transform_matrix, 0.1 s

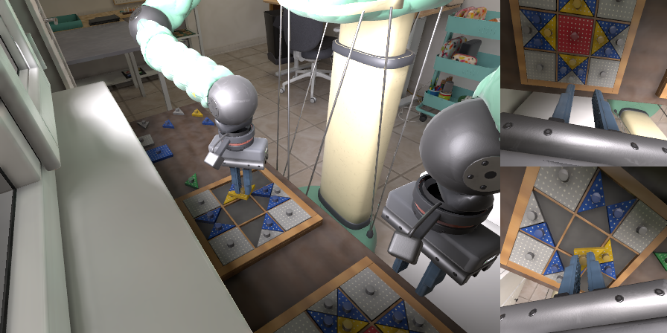R 470 292 75, 0 0 -100, 77 -63 0, 11. L 361 630 131, 0 0 -100, 0 -100 0, 28. Base. Camera 636 751 502, -30 -74 -60, -90 42 -7
right matrix: 0.635 0.773 -0.004 0.470 0.773 -0.635 -0.001 0.292 -0.003 -0.002 -1.000 0.075; gripper: 0.011
left matrix: 1.000 0.001 -0.001 0.361 0.001 -1.000 -0.005 0.630 -0.001 0.005 -1.000 0.131; gripper: 0.028
base: 0.000 0.000 0.000

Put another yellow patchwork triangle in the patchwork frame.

right matrix: 0.521 0.854 -0.005 0.470 0.854 -0.521 0.001 0.340 -0.002 -0.005 -1.000 0.063; gripper: 0.000
left matrix: 1.000 0.001 0.000 0.361 0.001 -1.000 -0.005 0.630 0.000 0.005 -1.000 0.131
